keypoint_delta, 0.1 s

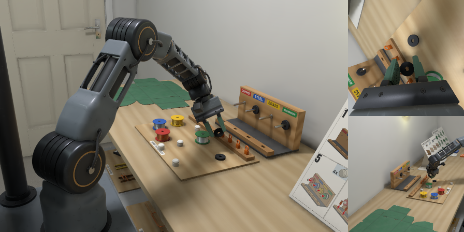R 151 430 967, 43 84 -34, -89 46 1, 32. Base. Camera 1314, 1 37 93, 100 -2 0

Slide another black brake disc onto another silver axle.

R507496502484512515543485519 B500500500
